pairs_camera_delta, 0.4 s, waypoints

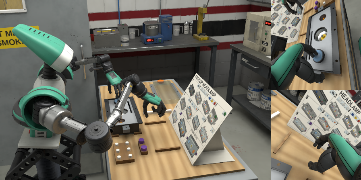R 90 122 1313, 4 91 41, 99 -8 9, 50, tips 15 14 124, 24 79 125, 6 79 125, -10 40 66, -22 39 60. L -129 26 1606, 3 86 52, -65 -38 66, 63, tips 15 -7 124, 23 -86 126, 6 -86 125, -10 -40 66, -21 -39 59. Base. Camera 773, -3 -92 -40

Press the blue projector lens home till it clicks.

R: position x=+1 y=+0 z=+0 thumb thumb_x=+0 thumb_y=+0 thumb_z=+0 index index_x=+0 index_y=+0 index_z=+0 middle middle_x=+0 middle_y=+0 middle_z=+0 ring ring_x=+0 ring_y=+0 ring_z=-1 little little_x=+1 little_y=+0 little_z=-1 | L: position x=+2 y=+16 z=+6 rotation rx=+0.0 ry=+0.0 rz=+0.2 grip=+1 thumb thumb_x=+0 thumb_y=+0 thumb_z=+0 index index_x=+0 index_y=+0 index_z=+0 middle middle_x=+0 middle_y=+0 middle_z=+0 ring ring_x=+0 ring_y=-1 ring_z=-1 little little_x=-1 little_y=+0 little_z=+0 | base forward=+0 left=+0 turn_left=+0.0
